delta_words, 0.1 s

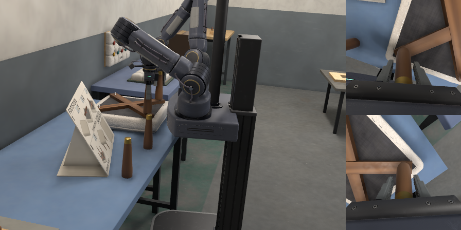R -41 548 2137, 0 100 0, 77 0 63, 45. L -87 549 1893, 0 100 0, -8 0 100, 45. Base. Camera 734, 2 32 95, 100 -6 0

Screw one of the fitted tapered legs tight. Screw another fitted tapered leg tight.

R down 1 ccw 27 L right 0 ccw 26 B500500500
